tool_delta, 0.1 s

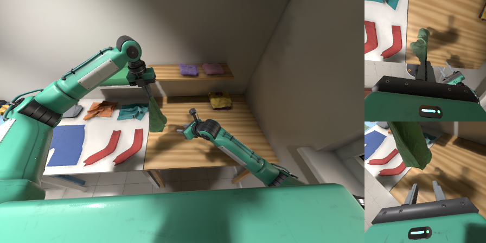R 0 562 392, -56 66 49, 66 1 75, 40. L -161 387 475, 14 99 2, 99 -14 5, 2. Base. Head -3 52. Camera 792, 0 79 62, 100 0 0

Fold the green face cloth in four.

R500500500 L500500500500500500498 B500500500
